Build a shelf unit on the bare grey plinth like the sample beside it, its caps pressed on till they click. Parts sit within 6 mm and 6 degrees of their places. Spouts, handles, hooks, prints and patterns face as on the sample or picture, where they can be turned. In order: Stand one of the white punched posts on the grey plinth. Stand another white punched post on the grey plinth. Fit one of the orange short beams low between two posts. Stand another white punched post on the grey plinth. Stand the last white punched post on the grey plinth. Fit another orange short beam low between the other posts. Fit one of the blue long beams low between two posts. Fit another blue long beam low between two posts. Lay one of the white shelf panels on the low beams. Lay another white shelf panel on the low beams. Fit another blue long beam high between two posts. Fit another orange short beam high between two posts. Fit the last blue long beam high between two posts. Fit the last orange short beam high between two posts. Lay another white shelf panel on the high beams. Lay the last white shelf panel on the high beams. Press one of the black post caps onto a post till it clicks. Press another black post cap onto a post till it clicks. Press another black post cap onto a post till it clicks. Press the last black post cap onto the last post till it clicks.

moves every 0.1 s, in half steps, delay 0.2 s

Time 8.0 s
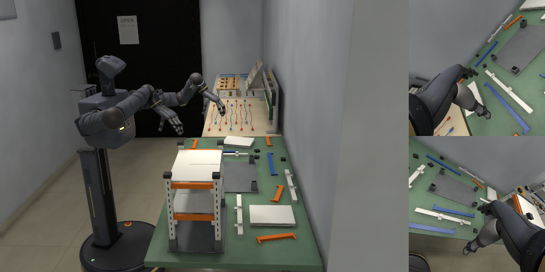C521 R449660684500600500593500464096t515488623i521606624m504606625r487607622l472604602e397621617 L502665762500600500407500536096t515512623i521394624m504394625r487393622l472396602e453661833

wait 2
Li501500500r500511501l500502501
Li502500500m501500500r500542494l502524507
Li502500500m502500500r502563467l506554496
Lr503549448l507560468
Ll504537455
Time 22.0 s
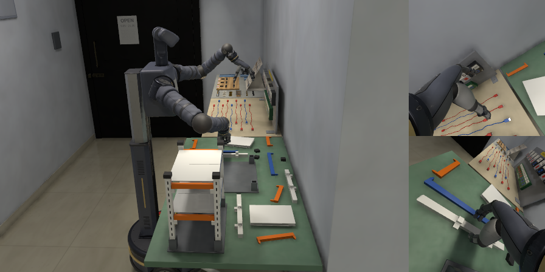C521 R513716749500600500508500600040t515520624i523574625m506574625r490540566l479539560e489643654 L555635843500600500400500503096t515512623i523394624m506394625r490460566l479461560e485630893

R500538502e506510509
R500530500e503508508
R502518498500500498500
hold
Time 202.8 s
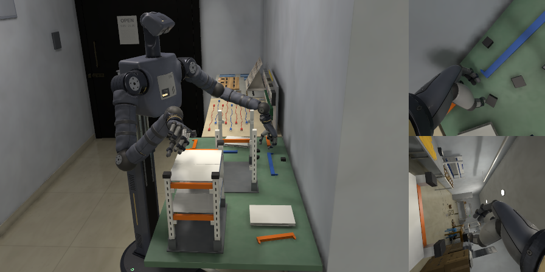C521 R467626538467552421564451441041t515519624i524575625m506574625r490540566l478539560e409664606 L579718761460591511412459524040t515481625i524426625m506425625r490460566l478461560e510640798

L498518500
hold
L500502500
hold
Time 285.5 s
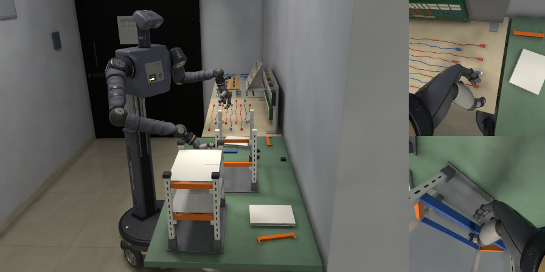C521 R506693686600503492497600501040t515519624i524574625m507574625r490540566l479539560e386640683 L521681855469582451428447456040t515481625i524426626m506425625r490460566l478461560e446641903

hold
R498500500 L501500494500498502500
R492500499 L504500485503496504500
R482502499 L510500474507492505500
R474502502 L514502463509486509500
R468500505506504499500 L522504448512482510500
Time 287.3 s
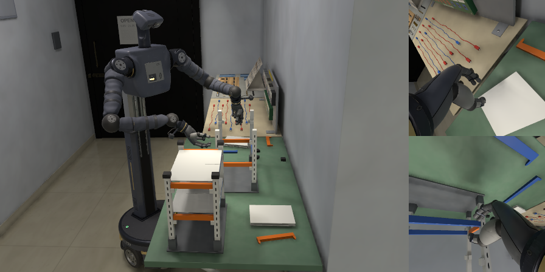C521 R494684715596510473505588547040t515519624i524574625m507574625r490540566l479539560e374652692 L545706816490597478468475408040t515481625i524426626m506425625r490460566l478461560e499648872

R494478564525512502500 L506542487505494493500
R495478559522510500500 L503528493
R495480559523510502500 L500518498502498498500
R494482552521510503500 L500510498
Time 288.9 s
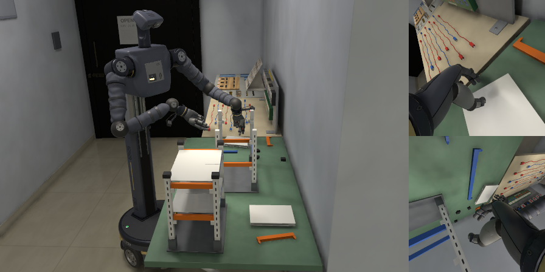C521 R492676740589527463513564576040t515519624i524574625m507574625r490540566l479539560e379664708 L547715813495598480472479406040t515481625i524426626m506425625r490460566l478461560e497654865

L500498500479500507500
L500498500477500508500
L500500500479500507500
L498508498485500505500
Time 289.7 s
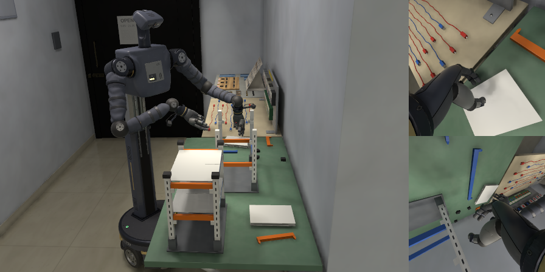C521 R492676740589527463513564576040t515519624i524574625m507574625r490540566l479539560e379664708 L546718812488590459474457413040t515481625i524426626m506425625r490460566l478461560e494653871

L500516500
hold
hold
hold
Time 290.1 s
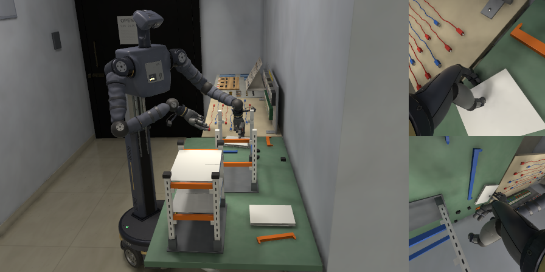C521 R492676740589527463513564576040t515519624i524574625m507574625r490540566l479539560e379664708 L546722812488590459474457413040t515481625i524426626m506425625r490460566l478461560e494654870

L497500494
L496500488
L492500477
L489500467
L485500460i499500499m500501500
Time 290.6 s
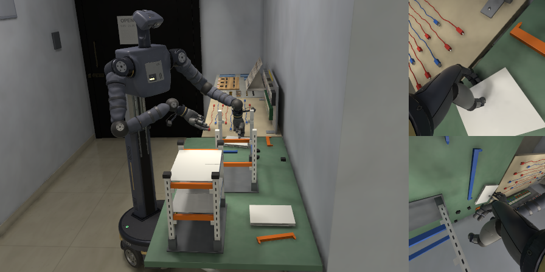C521 R492676740589527463513564576040t515519624i524574625m507574625r490540566l479539560e379664708 L546722810489590459474457413041t515481625i524426626m506425625r490460566l478461560e494655868

L485498458
L488494463
L492488475i500501500
L496476490m500502500
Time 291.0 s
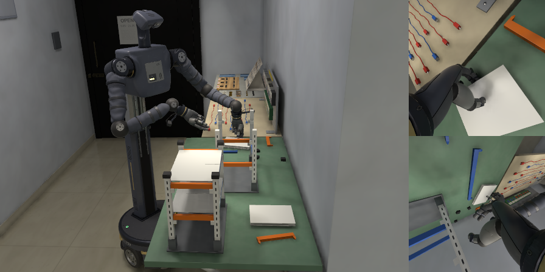C521 R492676740589527463513564576040t515519624i524574625m507574625r490540566l479539560e379664708 L543722802488590459474457413041t515481625i523425625m507425625r490460566l478461560e494657863

L500466500
L503466506
L501476504
L500488502
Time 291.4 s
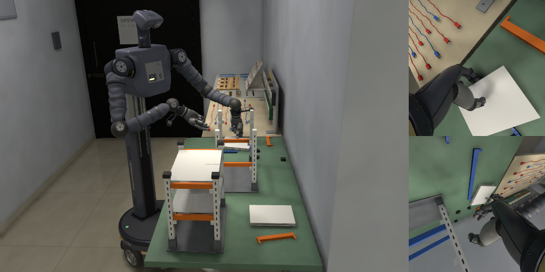C521 R492676740589527463513564576040t515519624i524574625m507574625r490540566l479539560e379664708 L542716800489590459474457413040t515481625i523426625m506426625r490460566l478461560e495657863

hold
Lm500499500
hold
hold
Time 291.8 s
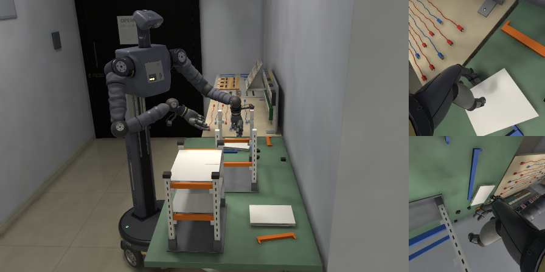C521 R492676740589527463513564576040t515519624i524574625m507574625r490540566l479539560e379664708 L543714800488590459474457413040t515481625i523426625m506426625r490460566l478461560e495656864

hold
L500500500500504500500
L500498498500510500500
L501492492500516500500
L503484481498522500500
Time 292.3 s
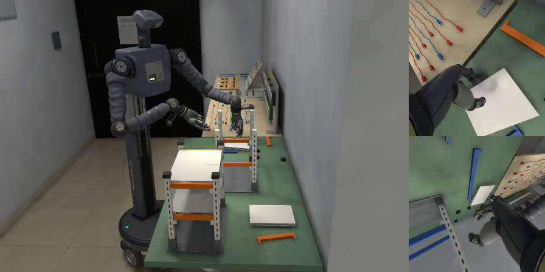C521 R492676740589527463513564576040t515519624i524574625m507574625r490540566l479539560e379664708 L543714800487590459471457414040t515481625i523426625m507425625r490460566l478461560e495656864

L504478473498526500500
L505474467498528498500
L506468459498530498500
L505462453500532498500
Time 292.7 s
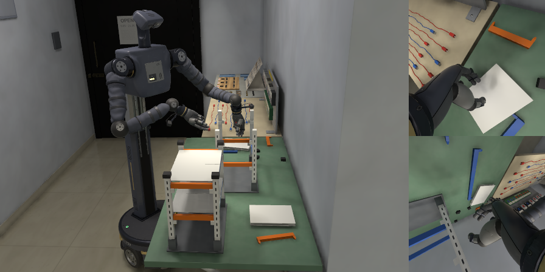C521 R492676740589527463513564576040t515519624i524574625m507574625r490540566l479539560e379664708 L543710795480590461456456422040t515481625i523426625m507425625r490460566l478461560e498654862

L504460449500534498500
L504460449498536498500e528484473
L506460448498538498500
L506460450497538496500
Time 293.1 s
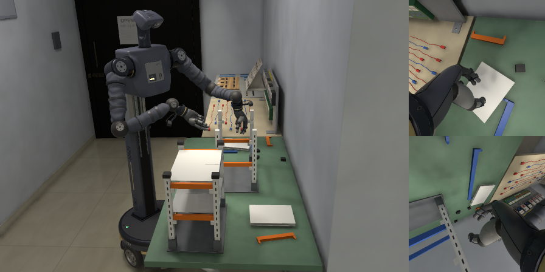C521 R492676740589527463513564576040t515519624i524574625m507574625r490540566l479539560e379664708 L544700783471590468434457438040t515481625i523426625m507425625r490460566l478461560e504652856

L504460451497536496500
L504460451497536496500
L504460451499536496500
L504460449497536494500
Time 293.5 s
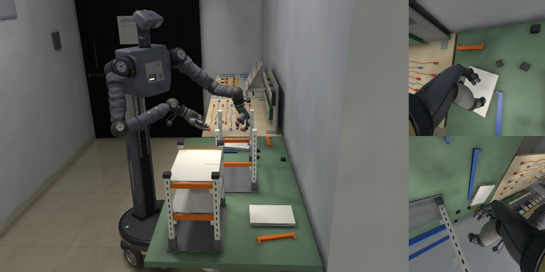C521 R492676740589527463513564576040t515519624i524574625m507574625r490540566l479539560e379664708 L545692773465591476419458460040t515481625i523426625m507425625r490460566l478461560e509649849

L504462449497534494500
L505462453497532494500
L504466459497530494500
L502470463499526494500
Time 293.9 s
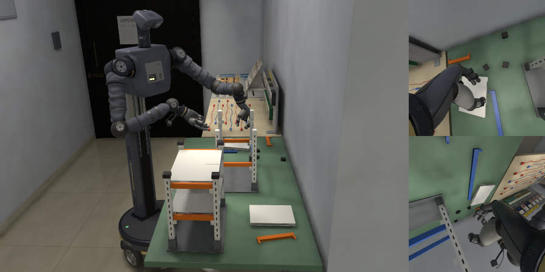C521 R492676740589527463513564576040t515519624i524574625m507574625r490540566l479539560e379664708 L546685764464592482410461480040t515481625i523426625m507425625r490460566l478461560e513646842

L501478471499524494500
L501484480499524496500
L500490488497518496500
L499494494497512496500
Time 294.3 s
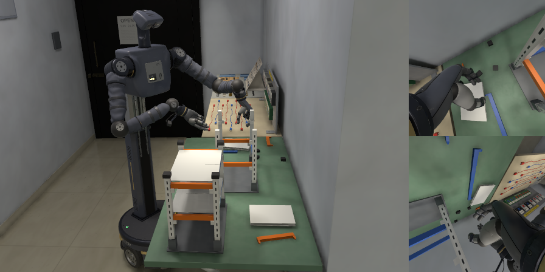C521 R492676740589527463513564576040t515519624i524574625m507574625r490540566l479539560e379664708 L546679757465593489407464500040t515481625i523426625m507425625r490460566l478461560e515643838

L500498500500506498500
hold
hold
hold
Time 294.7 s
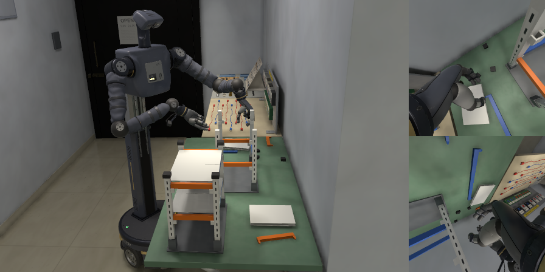C521 R492676740589527463513564576040t515519624i524574625m507574625r490540566l479539560e379664708 L546679757465593490406466503040t515481625i523426625m507425625r490460566l478461560e515643838

B500500504
B500500517
B500500535
R501500504 L501500504 B500500551
R503500506 B500500561
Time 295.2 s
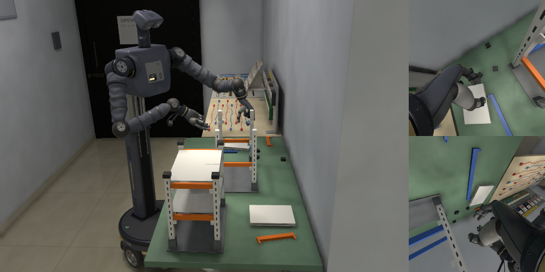C521 R494676744591527467509564576040t515519624i524574625m507574625r490540566l479539560e384664707 L548679764466593489406466499040t515481625i523426625m507425625r490460566l478461560e513643844

L501500506 B500500565
R500498502 B500500564
B500500557
B500500546
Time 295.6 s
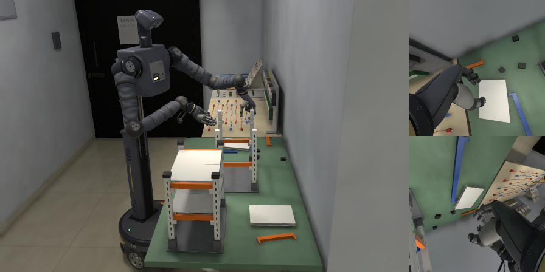C521 R505676764595527485494564577040t515519624i524574625m507574625r490540566l479539560e403665706 L553679794469593482408465481040t515481625i523426625m507425625r490460566l478461560e504643865

L499500496 B500500530
R499500496 B500500513
L501500494
hold
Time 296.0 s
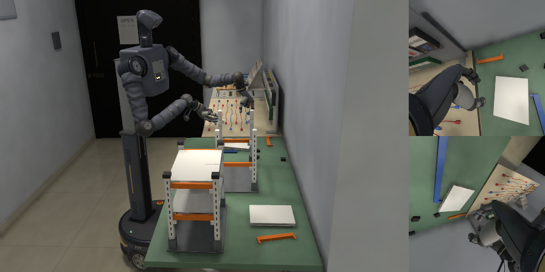C521 R508676775596527494487564576040t515519624i524574625m507574625r490540566l479539560e413665707 L553679809471593479410465472040t515481625i523426625m507425625r490460566l478461560e497643875

hold
R498500500
hold
hold
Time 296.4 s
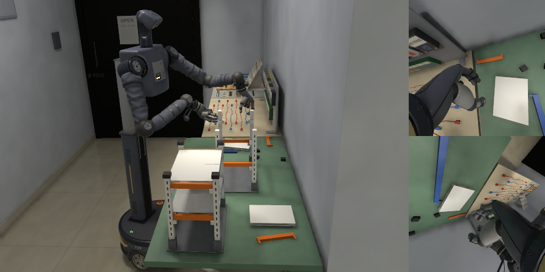C521 R508676774596527494487564576040t515519624i524574625m507574625r490540566l479539560e412664707 L554679808471593479410465472040t515481625i523426625m507425625r490460566l478461560e497643875

hold
hold
R500504500 L500504500
R500516500e500516500 L500516500e500516500
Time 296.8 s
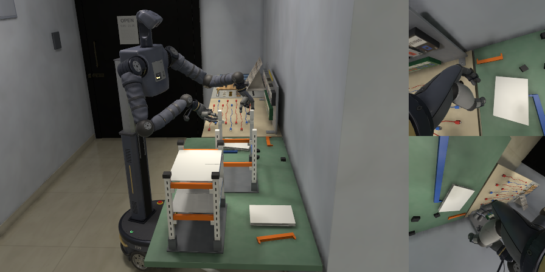C521 R508676774596527494487564576040t515519624i524574625m507574625r490540566l479539560e412664707 L554679808471593479410466472040t515481625i523426625m507425625r490460566l478461560e497643875

R500532500e500534500 L500532500e500534500
R500544500e500544500 L500546500e500544500
R500552500e496544501 L500552500e498546500
R500550500e496542501 L500550500e498544500
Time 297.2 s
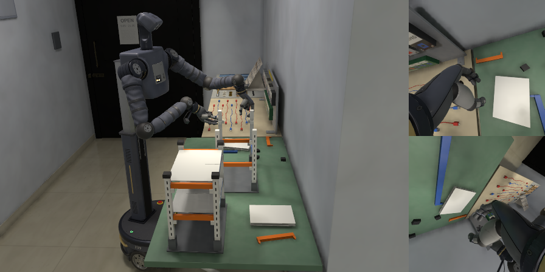C521 R508682774596527494487564576040t515519624i524574625m507574625r490540566l479539560e412670707 L554685808471593479410465472040t515481625i523426625m507425625r490460566l478461560e497649875

R500540500e500540500 L498540500e500542500
R500538500e502540500 L498538500e500540500
R500538500e500540500 L500538500e500540500
R500536500e500540500 L500538500e502538500
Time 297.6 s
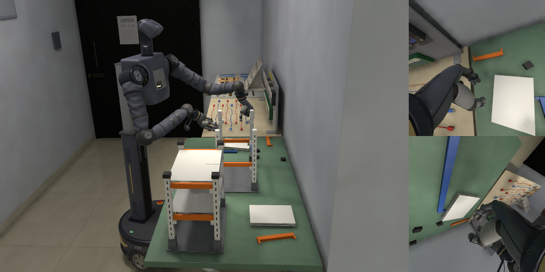C521 R508694774596527494487564576040t515519624i524574625m507574625r490540566l479539560e412679707 L553697808471593479410466472040t515481625i523426625m507425625r490460566l478461560e497658875

R500526500e506538499 L500528500e504536499
R500512500e506522499 Le504522499
hold
hold
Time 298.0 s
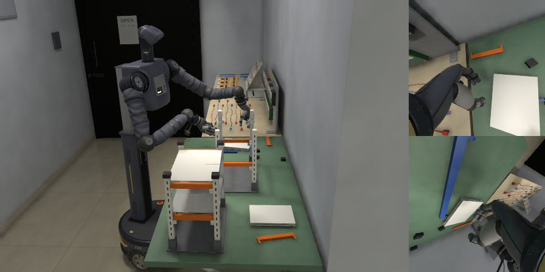C521 R508698774596527494487564576040t515519624i524574625m507574625r490540566l479539560e412687707 L553701808470593479410465472040t515481625i523426625m507425625r490460566l478461560e497665875

hold
hold
R497492494 L500502498500504500500
R496478488 L501502494500508500500
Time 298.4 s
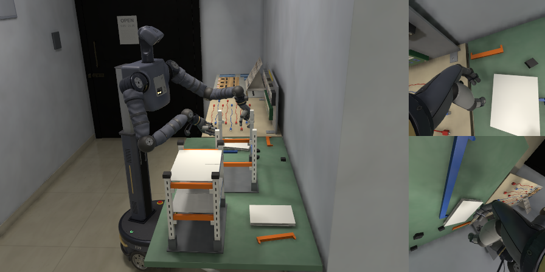C521 R508698774596527494487564576040t515519624i524574625m507574625r490540566l479539560e412687707 L553701808471593479410466472040t515481625i523426625m507425625r490460566l478461560e497665875

R495466483505502503500 L503502481502516498500
R495460479509506507500 L503504469503522495500
R497456478514512512500 L505508457503528495500
R495456481519516517500 L506510448503530495500
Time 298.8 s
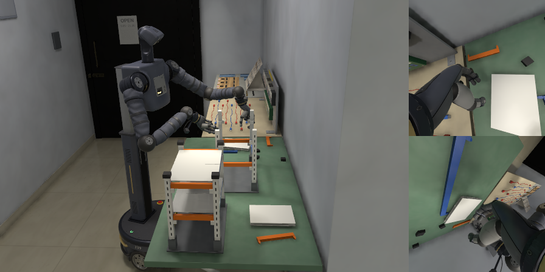C521 R507691771595529493487561578040t515519624i524574625m507574625r490540566l479539560e413685704 L554702805470594484407467482040t515481625i523426625m507425625r490460566l478461560e498665872

R493454483524518521500 L507510442503534495500
R494456485526518522500 L507512440503536493500
R492458485526518522500 L507510440503536493500
R492458487524520521500e521500515 L505512441503534493500
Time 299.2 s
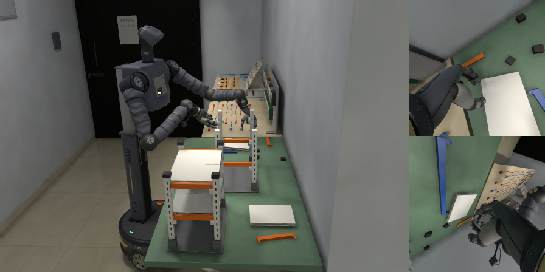C521 R505682767589545488490545589040t515519624i524574625m507574625r490540566l479539560e417683704 L555704793470595494405471505040t515481625i523426625m507425625r490460566l478461560e501664864

R494460489524520521500e523502519 L504516449503532493500
R495464493524522521500 L504520461503526493500
R495468497524522521500 L503528479501516494500
R496474503524522521500 L501534492499510496500
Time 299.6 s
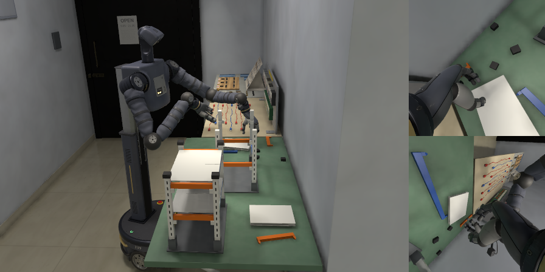C521 R503675764578560485498527596040t515519624i524574625m507574625r490540566l479539560e422683707 L557708782474597503407474526040t515481625i523426625m507425625r490460566l478461560e503664856

R500480510524522521500 L500530500
R503486518523524519500 L498520502
R506494523523524517500
R505500530525524516500e514500514
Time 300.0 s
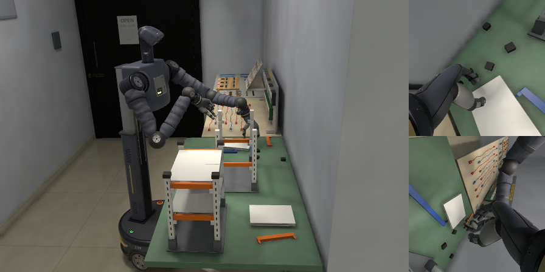C521 R502670766566574485512510599040t515519624i524574625m507574625r490540566l479539560e427684712 L557714781476597504408476531040t515481625i523426625m507425625r490460566l478461560e502666855

R506506538525526514500e512492496
R509516541524526512500e507492495
R512526549526526508500e497506509
R512536551527526506500e486516514
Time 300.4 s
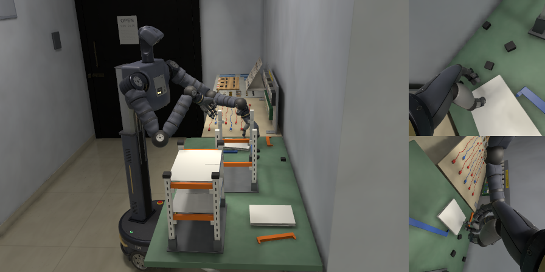C521 R504672774554583488530494595040t515519624i524574625m507574625r490540566l479539560e430683714 L557714782476597504408476531040t515481625i523426625m507425625r490460566l478461560e502666855

R515552554529526501500e477516508 L500500500
R517566556528526498500e466522514
R517580556528522496500
R519588556527520492500
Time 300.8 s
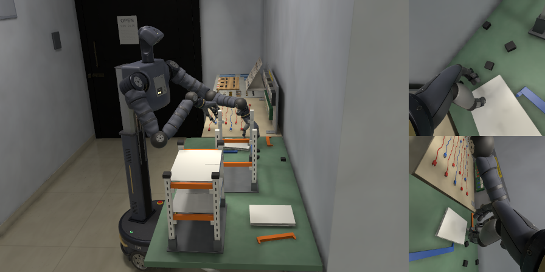C521 R508685787551586496550474583040t515519624i524574625m507574625r490540566l479539560e426687717 L557714781476597504408476531040t515481625i523426625m507425625r490460566l478461560e502666855

R526594550525518490500
R529592544522514488500
R527580532515508492500
R522566521
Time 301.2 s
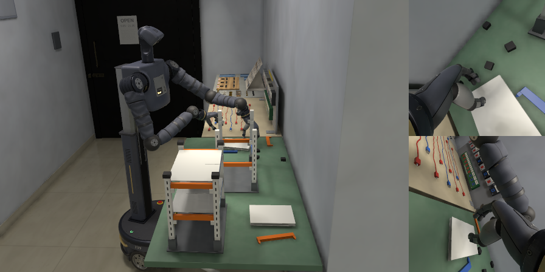C521 R513702797556583504557459571040t515519624i524574625m507574625r490540566l479539560e414695730 L557714782476597504408476531040t515481625i523426625m507425625r490460566l478461560e502666855

R514544512
R505524505
R500508502
hold
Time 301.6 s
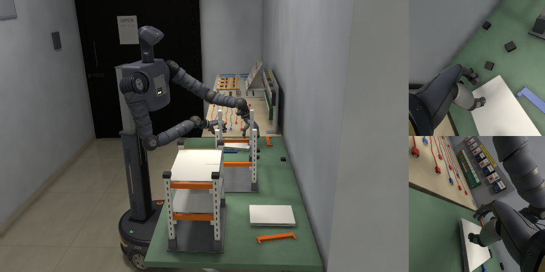C521 R516712800557582505557456569040t515519624i524574625m507574625r490540566l479539560e412696734 L557714781476597504408476531040t515481625i523426625m507425625r490460566l478461560e502666855

R500500498
hold
hold
hold
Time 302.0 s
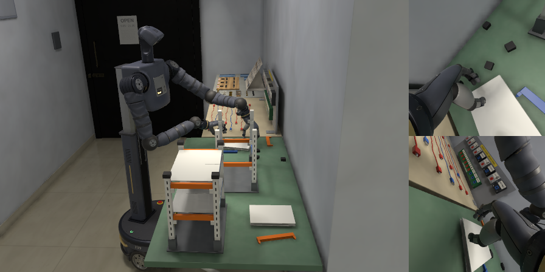C521 R516713800557582505557456569040t515519624i524574625m507574625r490540566l479539560e412696734 L557714781476597504408476531040t515481625i523426625m507425625r490460566l478461560e502666855

R500506500 L500506500
R502514500 L502514500
R502524500 L500524500
R502528500 L500530500
R500524500 L498524500
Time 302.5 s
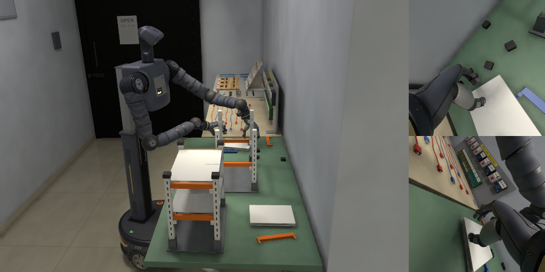C521 R516716800557582505557456569040t515519624i524574625m507574625r490540566l479539560e412696734 L557717782476597504408476531040t515481625i523426625m507425625r490460566l478461560e501666855

R500514500 L498514500
R504506499 L494506501
R510502498 L490502502
R512500496 L490500504
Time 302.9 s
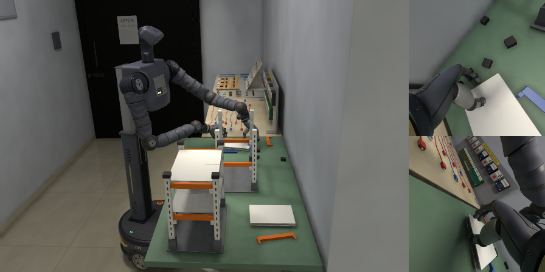C521 R517719800557582505557456569040t515519624i524574625m507574625r490540566l479539560e412696734 L556720782476597504408476531040t515481625i523426625m507425625r490460566l478461560e500668854

R510500496 L490500504
R506500497 L492500503
R504500499 L494500503503500504500
R502500500497500492500 L498500500504500510500i500502500m500502500
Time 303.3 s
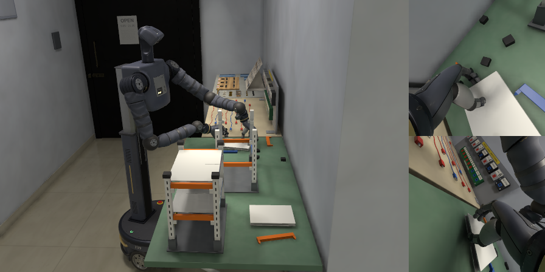C521 R519719800557582506557456569040t517519625i524574625m507574625r490540566l479539560e413695734 L555720782476597504408476531042t515481625i524424625m507424626r490460566l478461560e499668856

R500498500494500485500t497500500 L502498498505500515500i500503500m500503499
R496498501493500479500 L504496497507500521500m499504499
R496496501492500475500 L504492499508500525500i500504500
R496490499492500475500t496502499 L504486497508500523500m500504499
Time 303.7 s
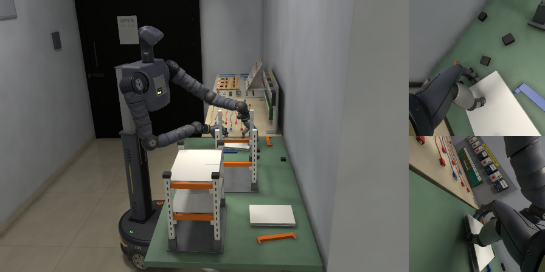C521 R518719800564577503553454571041t517518625i524574625m507574625r490540566l479539560e410697736 L555720782467594507411466529042t515481625i524424626m506424625r490460566l478461560e502666851

R496486499495500479500t495502499 L502482498505500519500i500504500
R498488500 L500486498504500512500i500505499m500505499
R502494498497500494500t495502500
hold
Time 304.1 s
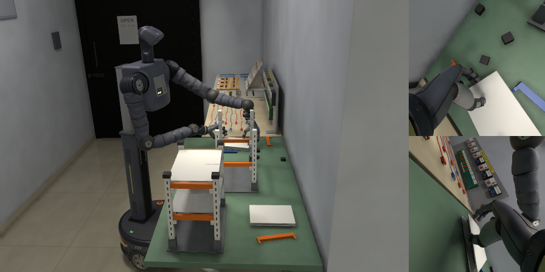C521 R517717800573568500547450573041t516518624i524574625m507574625r490540566l479539560e405698738 L556717782455589511416454528041t515481625i524425626m506425625r490460566l478461560e504662845

R504498497t495503500
Li499504500
R504496497t494503499 L496496501m500504500
R504492497t494503499 L496494501
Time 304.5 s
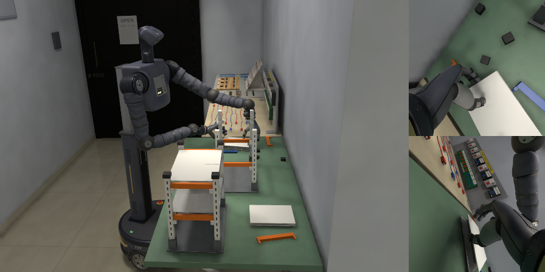C521 R517717800574567499546450573041t516519625i524574625m507574625r490540566l479539560e405698739 L556717782455588511416454527041t515481625i524425625m506425625r490460566l478461560e505662845

R502484498 L496488501m500505499
R502476498 L494478499
R497462496 L489462498i499505499e510486511
R493448495500498500500 L486448498
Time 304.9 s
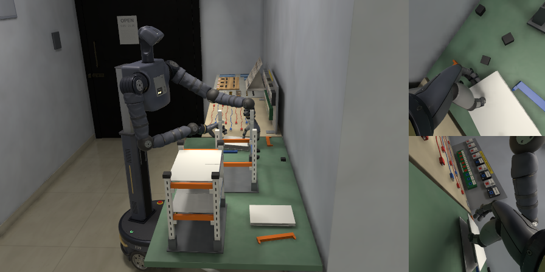C521 R517714800574567499547450573040t515520624i524574625m507574625r490540566l479539560e405698738 L556714782455589511416454528041t515481625i524425626m506425625r490460566l478461560e505661845

R487438492500496500500t494502500 L482440503500498502500
R482434491500494498500 L478436503500494502500m500505499
R482434489500490498500 L478436503500490502500i500505499
R481438485500486498500 L479440507500488502500
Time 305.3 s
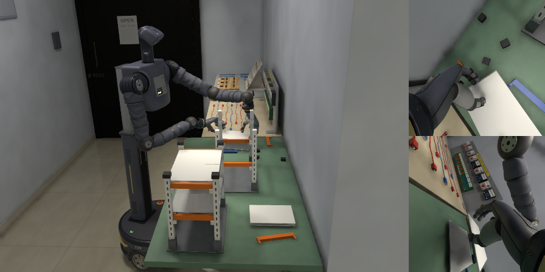C521 R513700799574568502544450574040t515519625i524574625m507574625r490540566l479539560e406697734 L552700782455589510415454525040t515481625i523426625m506426625r490460566l478461560e507658849

R481442483498486498500 L479444509500488502500
R481446483498484498500t494502499 L479448509501486504500
R481450485500484498500 L477452510501484504500
R483456484500484500500 L480458511500486502500i500504500
